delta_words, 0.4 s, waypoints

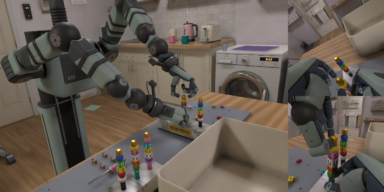R 116 344 724, 46 67 59, 79 -1 -61, 2, tips 13 29 104, 13 48 106, 6 37 57, -8 35 50. L 117 266 726, -9 97 -24, -95 -1 32, 16, tips 14 -19 91, 14 -60 91, 5 -37 62, -8 -33 56. Base. Camera 410, -3 32 95, 100 8 0

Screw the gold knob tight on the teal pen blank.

R near 1 close 2t500505499i501494498m500500500r500500500 L left 1 down 4 near 1 ccw 34 close 4t500499500i500501500m500501500r500500499 B500500499
